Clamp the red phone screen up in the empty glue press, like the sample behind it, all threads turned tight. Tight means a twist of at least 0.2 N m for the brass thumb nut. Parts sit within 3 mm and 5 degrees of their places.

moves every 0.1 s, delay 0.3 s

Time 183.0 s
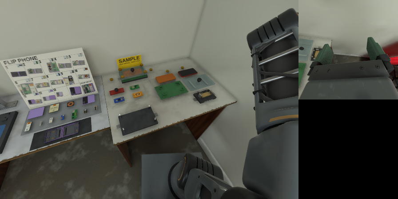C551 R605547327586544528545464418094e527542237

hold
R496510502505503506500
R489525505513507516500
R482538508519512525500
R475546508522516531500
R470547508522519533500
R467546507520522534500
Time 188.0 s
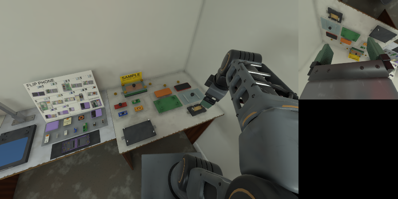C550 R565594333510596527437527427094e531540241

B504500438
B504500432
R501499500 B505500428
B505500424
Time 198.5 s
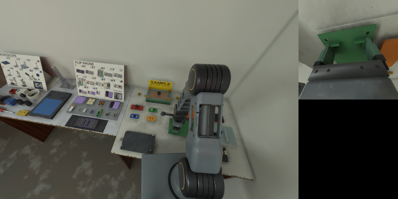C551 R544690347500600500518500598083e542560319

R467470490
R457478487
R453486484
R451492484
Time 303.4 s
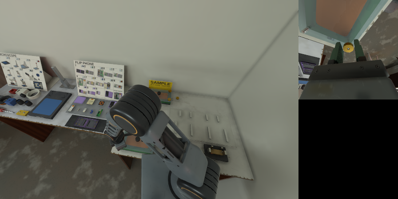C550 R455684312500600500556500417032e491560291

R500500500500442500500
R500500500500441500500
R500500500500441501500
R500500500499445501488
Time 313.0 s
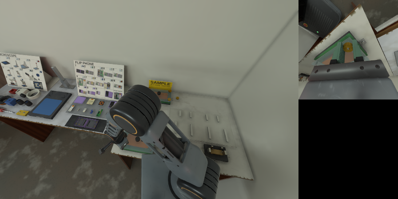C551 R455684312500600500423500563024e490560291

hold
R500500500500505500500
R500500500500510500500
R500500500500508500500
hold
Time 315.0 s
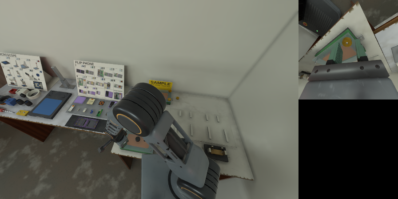C550 R456678314501600502420499560037e494556290

R509498552512457486500
R509499552511458484500
R510500552509458482500
R509500552508458480500
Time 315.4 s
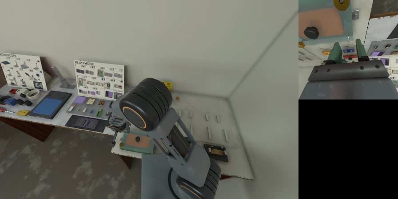C551 R459674334505597524400504504040e497556293

R509499553506459479500
R509499553505460477500
R509500553504460476500
R509500552502460475500
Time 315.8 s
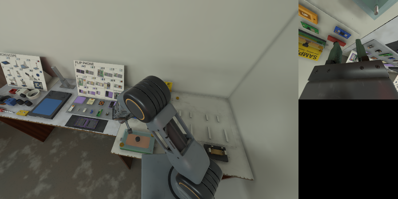C551 R464673357509590542422533447040e497561301

R509500551501461475500
R509500550500463475500
R509500549499464475500
R508500547498466476500
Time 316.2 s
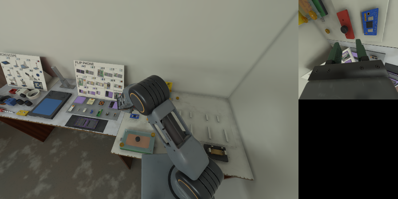C551 R468673380511584553481554418040e498567310

R508500544498469477500
R507501542498470478500
R507502541497470478500
R507503540497471479500
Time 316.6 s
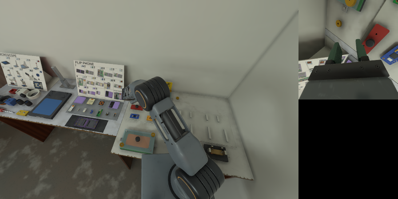C551 R472672401512581558545548425040e501576319

R506506538496473480500
R506510535496475481500
R504516526498481486500
R503518515499489492500
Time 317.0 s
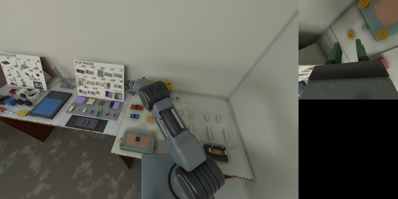C551 R475673420512579560586522453040e503587327

R501512506499495497500
R500504502
hold
R500501500
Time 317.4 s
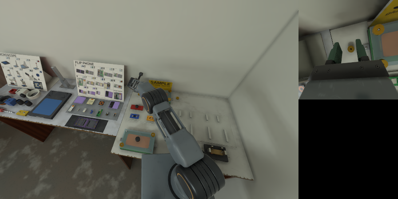C551 R477679431513579560598500479040e504602332

R500502500
R500509498
R499518496
R499523496
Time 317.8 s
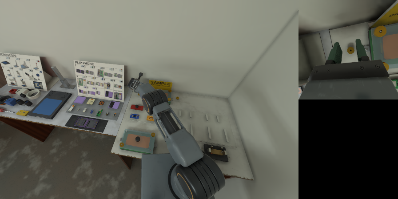C551 R477680431512579560598500480040e504604333

R500523498
R500519499
R500514500
R500507500
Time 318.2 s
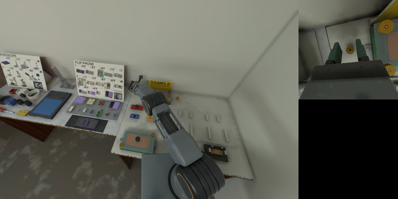C551 R477687430512579560598500480040e504608333

hold
hold
R500501500500500500476
hold
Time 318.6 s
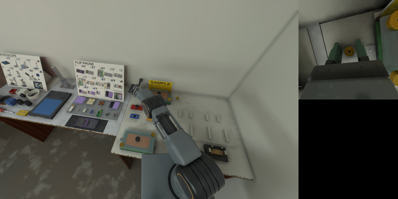C551 R477693430512579560598500480040e504613333

hold
hold
R501501500
hold
hold
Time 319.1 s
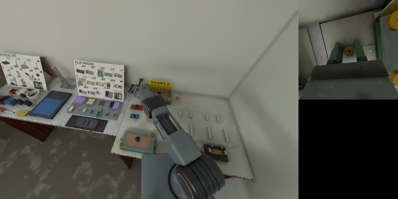C551 R477693430512579560598500480031e504613333

hold
R501486500500500500490
R500471498
R498460488500499500500
R496460476
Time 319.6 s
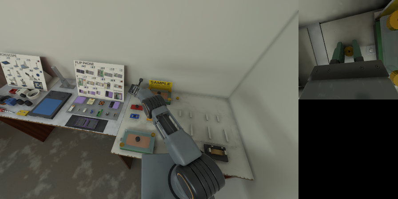C550 R477693430512579560598500480024e504613333

R494467465500498500500
R493477457
R492485453500498499500
R492490450499498499500
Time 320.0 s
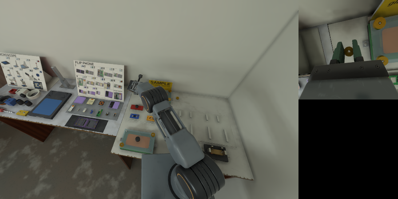C551 R476678425511579561598500481024e504595330

R492494449499498500500
R492497449500498500500
R492499449500498500500
R492500450499498500500
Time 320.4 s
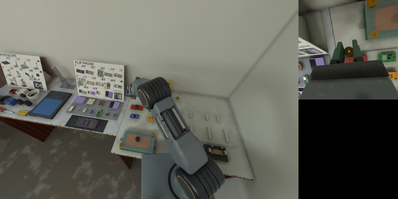C551 R473670405510579561599500484024e502576320

R492500449499498500500
R492500449500498500500
R491500449500497500500
R492501450
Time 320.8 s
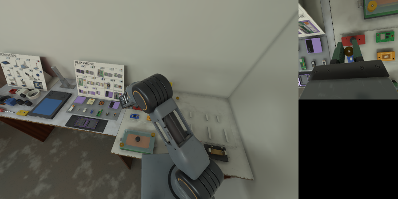C551 R469669382508579561599500488024e500565309

R492502450500498500500
R492502450500497500500
R492503450
R492504454500498500500
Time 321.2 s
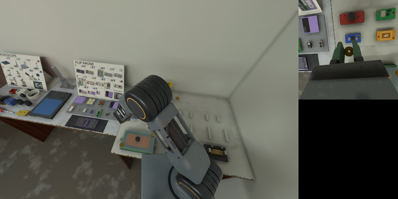C551 R465669360505579561600500491024e497559299

R494508466
R497510478
R499507490
hold
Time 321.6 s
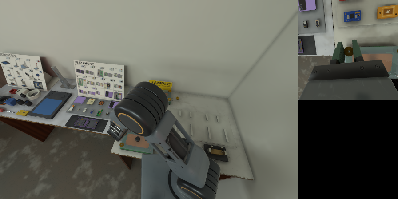C550 R462670338503579562600500495024e494556288

hold
hold
R500500500500499500500
hold
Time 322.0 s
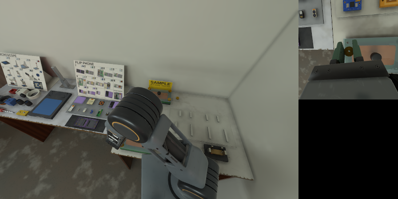C551 R461673332503579562600500495024e491557286

hold
hold
R499500501
R499502503
R499503505
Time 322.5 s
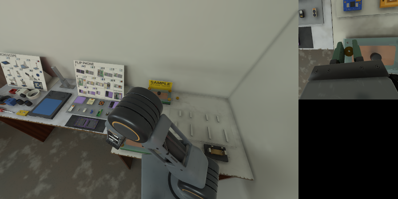C551 R461673332502579562600500496024e491557286

R499503505
R499503504
R499503504
R500503504
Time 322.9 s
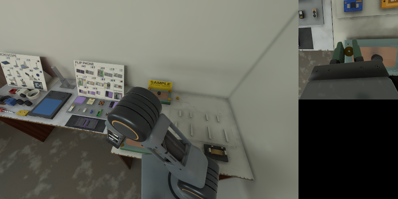C551 R460674334502579562600500496024e491558287

R500503505
R499503505
R499503504
R499503504
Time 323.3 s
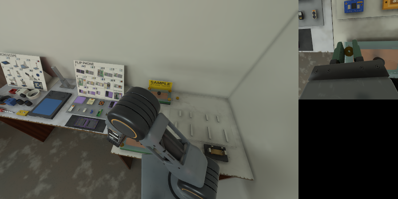C551 R460676336502579562600500496024e490559288

R499504504
R500504503
R500504502
R500505501
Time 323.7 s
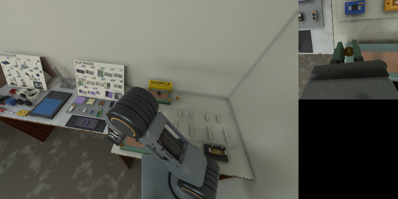C551 R460677338502579562600500496024e489560290

R500506500
R500505500
R500505500
R500504500
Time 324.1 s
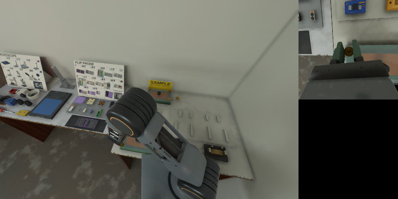C551 R460680339502579562600500496024e488562291

R499502500500500500500
hold
hold
R500500500
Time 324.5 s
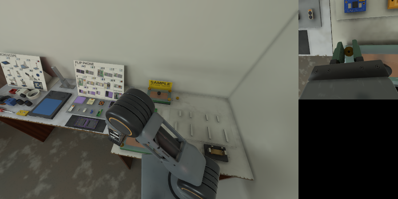C550 R460681339503579562600500496024e487564292

hold
hold
hold
R500500500500500500518
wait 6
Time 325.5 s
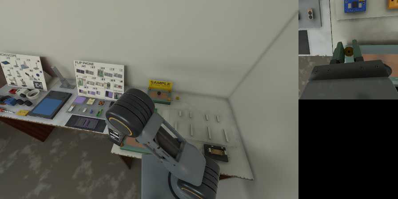C551 R460681339503579562600500496027e487564292

hold
R500500500499499499500
R500501499495497498500
R500502499492494496500
R500502499489492494500
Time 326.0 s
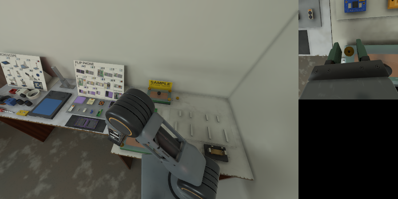C551 R460681338503579561600500496042e487564292

R500502498487491494500
R500501498487490495500
R500501498487489496500
R500501498488489496500
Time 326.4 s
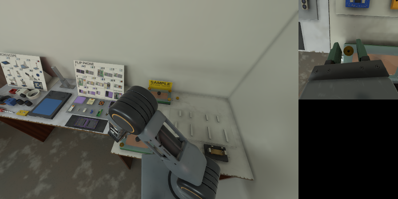C551 R460682338503586550600493506042e489563293

R500501498488489497500
R500501497488489497500
R500500497488489498500
R500501497488489498500
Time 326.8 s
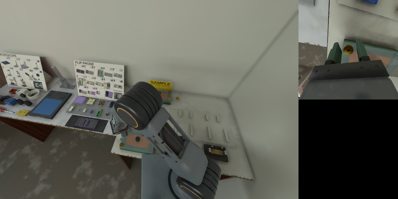C551 R460683337502594534597489524042e492562296

R500501498488488498500
R500500498488488499500
R500500497488489500500
R500500498491491500500
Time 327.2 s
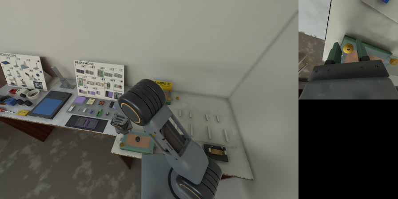C551 R459683336501599517591492541042e494562299

R500500499494494500500
R500500499
R500500499499499500500
R500500500
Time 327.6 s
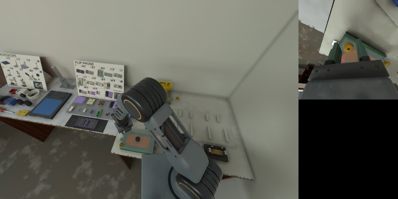C551 R459683335501600502584499555042e495563302

hold
hold
hold
R501500501500500500478
hold
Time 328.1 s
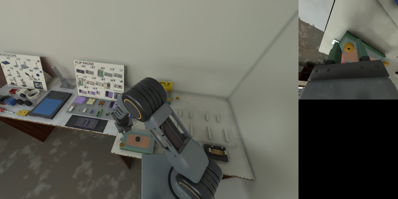C551 R459683335501600500583500556042e495563303

hold
hold
hold
hold
hold
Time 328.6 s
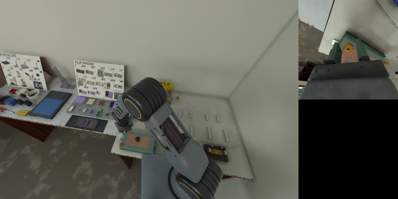C551 R460683335501600500583500556037e495563303

hold
R500500500500508500500
R500500500500530500500
R500501500500550500500
R500501500501557500500
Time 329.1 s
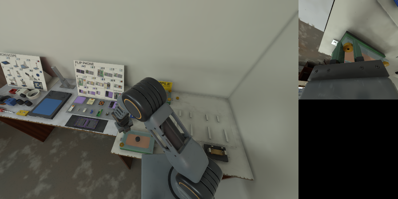C551 R460683335501600500583500556026e495563303

R500501500501558499500
R500500500500559499500
R500500500500559500500
R500500500500559500500
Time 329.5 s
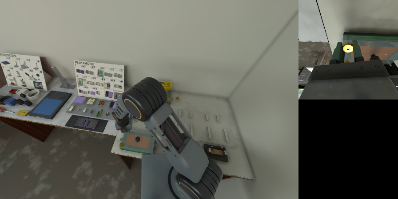C550 R460683335500600500600500495026e495563303

R500500500500558499500
R500500500501558499500
R500500500501559500500
R500501500500559500500
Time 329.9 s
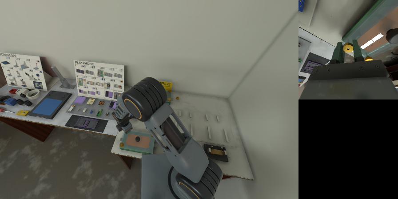C551 R460683335500600500559500419026e495563303

R500501500500559500500
R500501500500558499500
R500500500500558499500
R500500501501559500500
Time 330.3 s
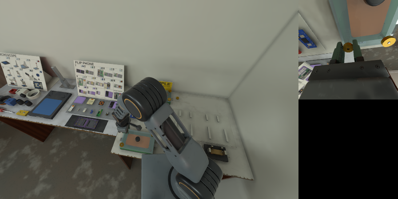C550 R460683335500600500473500404025e495563303

R500500501501559500500
R500501501500558499500
R500501500500559499500
R500500500501559499500
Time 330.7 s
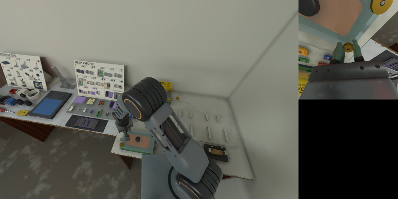C550 R460683335500600500408500461025e495563303

R500500500501559500500
R500500500500559500500
R500500500500559500500
R500500500501559499500
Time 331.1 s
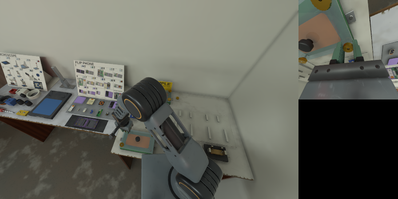C551 R460683335501600500412500547025e495563303

R500500500500558499500
R500500500500558500500
R500500500501551500510
R500500500501529500507
